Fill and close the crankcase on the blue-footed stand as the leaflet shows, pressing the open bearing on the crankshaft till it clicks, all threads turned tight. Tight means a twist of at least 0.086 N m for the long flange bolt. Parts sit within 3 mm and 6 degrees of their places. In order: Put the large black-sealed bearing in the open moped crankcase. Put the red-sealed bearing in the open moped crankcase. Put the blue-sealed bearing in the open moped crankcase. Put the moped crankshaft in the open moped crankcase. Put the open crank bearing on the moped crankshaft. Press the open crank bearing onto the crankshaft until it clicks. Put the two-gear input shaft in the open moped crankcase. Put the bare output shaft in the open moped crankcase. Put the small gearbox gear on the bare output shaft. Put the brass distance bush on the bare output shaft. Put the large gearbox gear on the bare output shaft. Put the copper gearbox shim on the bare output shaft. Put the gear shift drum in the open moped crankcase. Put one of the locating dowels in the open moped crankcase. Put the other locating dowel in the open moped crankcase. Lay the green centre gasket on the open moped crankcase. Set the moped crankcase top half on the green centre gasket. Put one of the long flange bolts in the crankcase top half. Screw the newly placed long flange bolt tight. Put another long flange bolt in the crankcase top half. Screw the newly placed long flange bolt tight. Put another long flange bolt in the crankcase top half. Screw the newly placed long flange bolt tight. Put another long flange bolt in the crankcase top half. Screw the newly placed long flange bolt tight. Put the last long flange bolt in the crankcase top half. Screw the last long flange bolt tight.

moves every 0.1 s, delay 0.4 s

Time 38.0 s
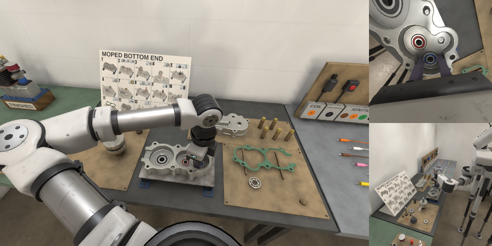C545 R513624328500600501545500589034e429563296

hold
hold
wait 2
R500505501
R500501501
R500496501
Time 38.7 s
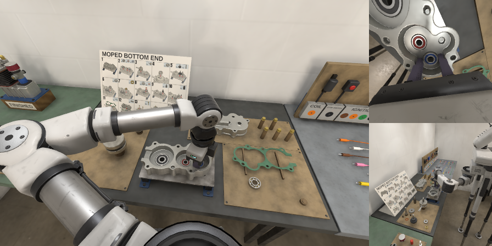C545 R513624328500600501545499589038e429563296

R500493501
R500493500
R500496500
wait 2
R500500500500500500476
hold
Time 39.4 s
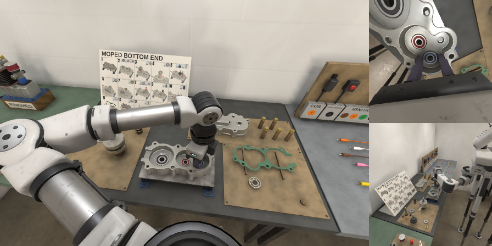C545 R513622328500600500545500589040e429562296

hold
hold
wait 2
R500501500
R500504500
R500507500
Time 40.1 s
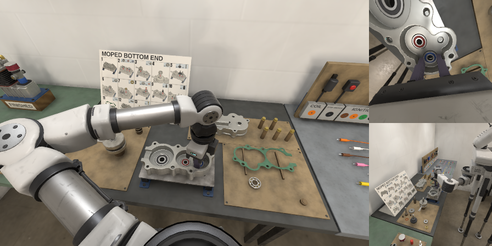C545 R513622328500600500545500589023e429562296

R500508500
R500509500
R500513500
R499516500
R499515500
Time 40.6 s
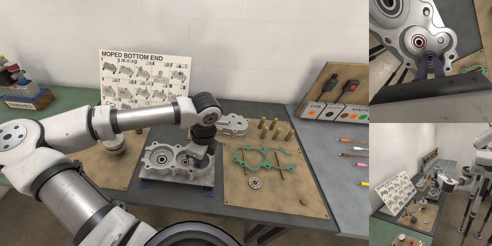C545 R513623328500600500545500589016e429563296

R500516500
hold
hold
R499504500
R499491500499500500521
